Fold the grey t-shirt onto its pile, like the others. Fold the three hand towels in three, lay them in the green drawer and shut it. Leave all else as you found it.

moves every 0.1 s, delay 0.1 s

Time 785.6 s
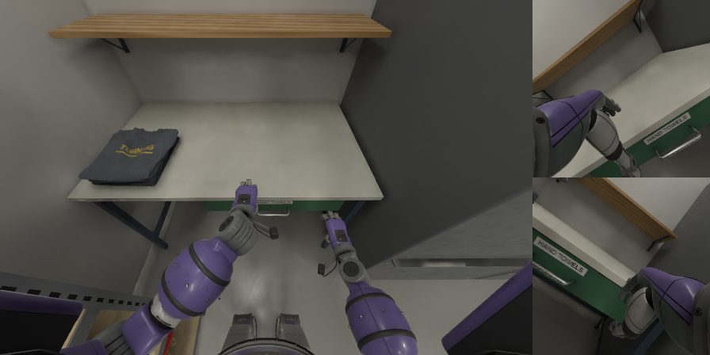C551 R557664317500585552501448585043t515518624i521576625m504576625r487577622e560602205 L488630324500594534500534406096t515512623i521395624m504394625r488393622e435604231 E500552

R501492491497500500500t501489500i499510500m500510500r500510500
R501495494t501487500i499512500m500512500r500512500e486499495
Rm500509500e505499497
Ri500504500e514499498
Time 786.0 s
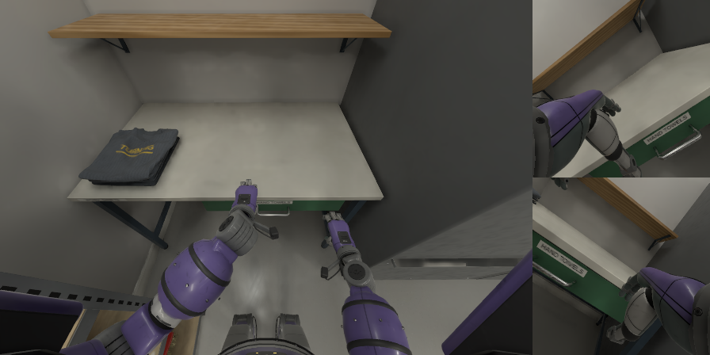C551 R558660313500587549501451587064t515508624i521587625m504587625r487587622e549602202 L488630324500594534500534406096t515512623i521395624m504394625r488393622e435604231 E500552

R499499500e510499498
R499496497499500500500t500496500i500504500m500504500r500504500e500498495
R499492493498500500500t500497500i500502500m500503500r500503500e491498493
R500489492498500500500t500494500i500506500m500506500r500506500e488497491
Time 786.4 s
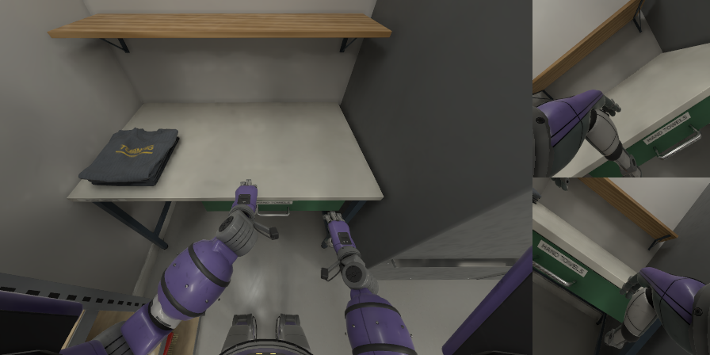C551 R557660312500587549500451587074t515502624i521591626m504591625r487591622e552601200 L488630324500594534500534406096t515512623i521395624m504394625r488393622e435604231 E500552

R500491491497500500500t500498500i500502500m500502500r500503500e488497492
R500489493t500494500i500506500m500506500r500507500e490497493
R500491493498500500500e493497494
R500495495e500498496
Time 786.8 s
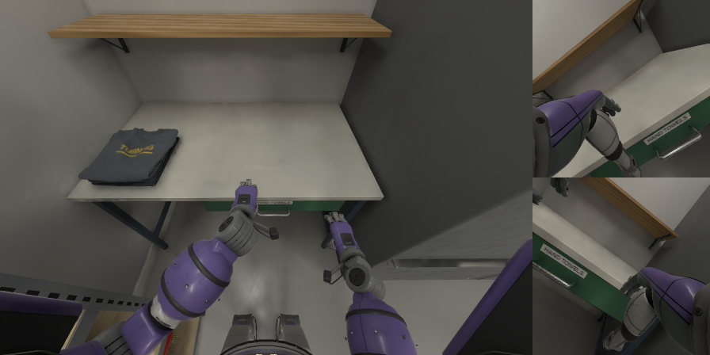C551 R557656309500589546501454589084t515497624i521596626m504596625r487597622e547600197 L488630324500594534500534406096t515512623i521395624m504394625r488393622e435604231 E500552

Re507499498
R500499499499500500500t500497500i500503500m500503500r500503499e509499497
R500495497m500504500
R500491494498500500500m500503500
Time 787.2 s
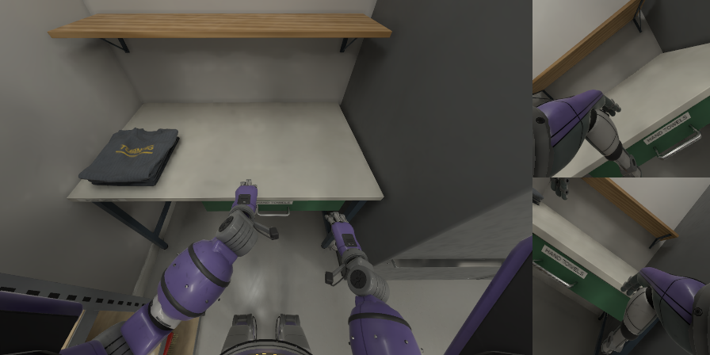C551 R557654308500590544501456590093t515493624i521601625m504600625r487601622e548599195 L488630324500594534500534406096t515512623i521395624m504394625r488393622e435604231 E500552

R500489492498500500500t500497499i500503499m500504500r501504500
R500490493498500500500t500497499e495497495
Re498498497
R500498499499500500500
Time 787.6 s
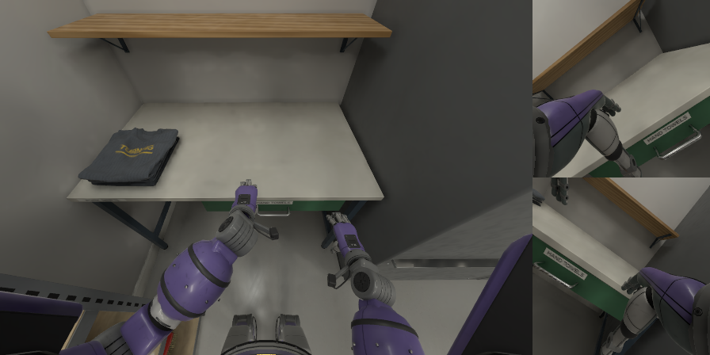C551 R557650305500591542501458591096t515489623i521605625m504605626r488606621e546598192 L488630324500594534500534406096t515512623i521395624m504394625r488393622e435604231 E500552

hold
R500500500
hold
hold
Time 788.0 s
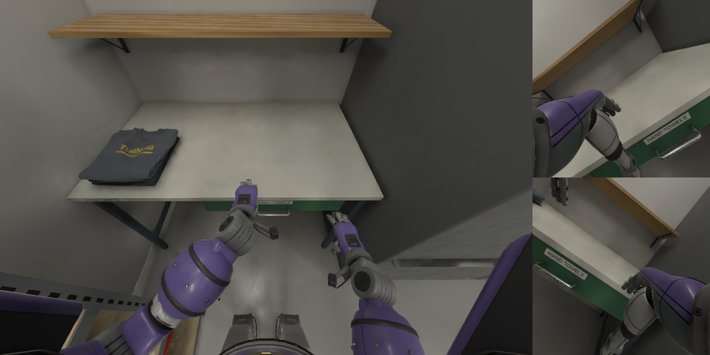C551 R557650305500591541501459591096t515488623i521605624m504606626r488607621e546598193 L488630324500594534500534406096t515512623i521395624m504394625r488393622e435604231 E500552

hold
hold
hold
hold
